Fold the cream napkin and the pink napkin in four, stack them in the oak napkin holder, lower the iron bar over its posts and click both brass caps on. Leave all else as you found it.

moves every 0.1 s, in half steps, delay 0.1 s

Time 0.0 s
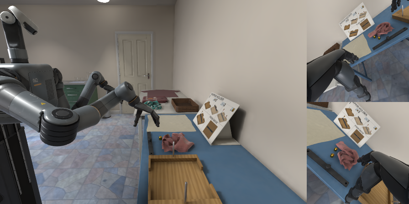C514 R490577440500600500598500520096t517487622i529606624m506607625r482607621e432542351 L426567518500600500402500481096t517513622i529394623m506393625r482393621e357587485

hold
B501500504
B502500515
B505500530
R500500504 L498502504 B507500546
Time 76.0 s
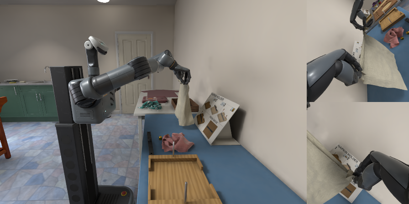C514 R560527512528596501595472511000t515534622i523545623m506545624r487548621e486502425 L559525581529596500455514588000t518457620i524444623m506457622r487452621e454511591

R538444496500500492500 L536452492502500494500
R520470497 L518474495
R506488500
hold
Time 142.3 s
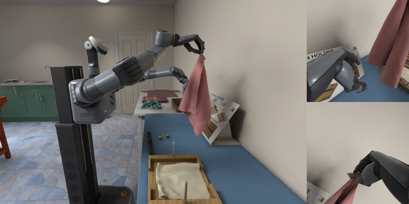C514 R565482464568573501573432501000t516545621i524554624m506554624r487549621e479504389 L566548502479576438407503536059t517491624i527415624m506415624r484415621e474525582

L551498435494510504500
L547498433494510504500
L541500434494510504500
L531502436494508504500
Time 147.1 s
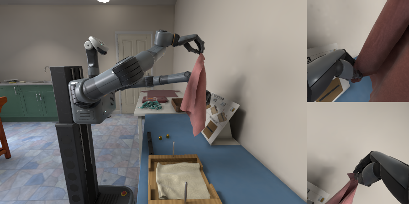C514 R565482464568573501573432502000t516545621i524554624m506554624r487549621e479504389 L576557471465569437413500549000t516460625i524447626m506448626r487453621e493532556

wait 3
R500504508500500502500 L497498528506498496500
R503508516498498506500 L495496558512494491500
R503510526498496508500 L492494587515492487500
R504512532496496508500 L489494601517492487500e457476566
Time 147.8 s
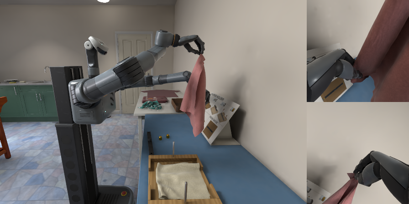C514 R565483465566575501575434502000t516545621i524554624m506554624r487549621e479504390 L576557477468573439412501547000t516460625i524447626m506448626r487453621e491531561

R504516534496496508500 L489492605517492487500e457472562
R506520532497496510500 L489490603519492485500
R506522532499496510500 L489490601519490485500
R506522534499496510500 L489490601519490487500
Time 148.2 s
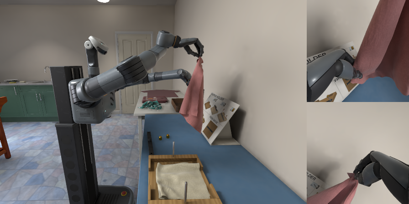C514 R566486473561579501579439506000t516545621i524554624m506554624r487549621e482503395 L574556499481583448409505541000t516459625i524447626m506448626r487453621e481526574

R506524536497496510500 L487486603519492487500
R506526538497496510500 L487486603521492485500
R506528538497496510500 L489482601521490485500m500514493e448472535
R506528540499494510500 L489480599519490485500
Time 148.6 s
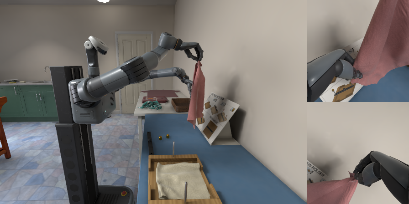C514 R567492480555584501583445509000t516545621i524554624m506554624r487549621e484503402 L572554521494591460407509536000t516459625i524447626m506448626r487453621e470523584

R506532542499494510500 L487478599519490485500
R508534544496496508500 L487478599521490485500
R508536548497496510500e506500540 L489476599521490485500
R509538550497496510500e504500542 L489476599521490485500
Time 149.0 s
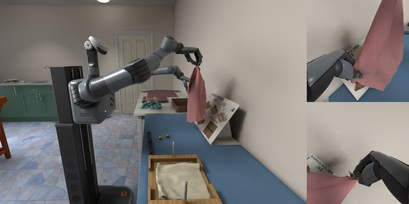C514 R569499489548588501587452513000t516545621i524554624m506554624r487549621e486504410 L571550543507596474406515530000t516459625i524447626m506448626r487453621e459518591

R507540552497496510500 L487474599521490485500
R507542554497494510500 L487472597523490483500
R507544556497494510500 L487468595523490483500
R507546558499496510500 L487468591521490485500
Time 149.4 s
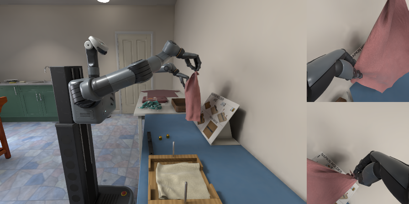C514 R570508500541591501590460518000t516545621i524554624m506554624r487549621e487505420 L569544565520597490406522526000t516459625i524446626m506448626r487453621e449515594

R507538550498496508500 L490474575517492487500
R506528536498496506500 L493480554514494491500
R503514518 L497488528508496496500
L498496508502498498500
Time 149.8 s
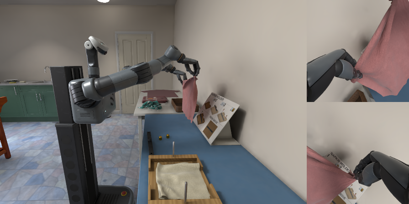C514 R571515510535594500592466521000t516546621i524554624m506555624r487549621e487508431 L567539581529596503407528524000t516459625i524446626m506448626r487453621e442513596

Ri499482492 L500500498
hold
hold
Rr500499500
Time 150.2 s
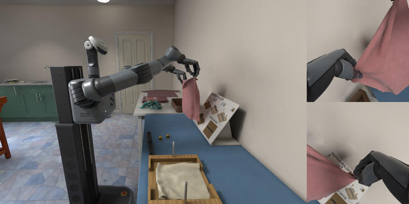C514 R572516511535594501592466521000t516546621i524554624m506555624r487549621e487508431 L567538583531595505407529523000t516459625i524446626m506448626r487453621e442513596

hold
hold
hold
hold
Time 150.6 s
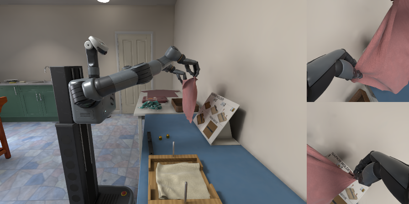C514 R572517512535594500592466521000t516545621i524554624m506555624r487549621e487508431 L567538583531595505407529523000t516459625i524446626m506448626r487453621e442513596

hold
hold
hold
hold
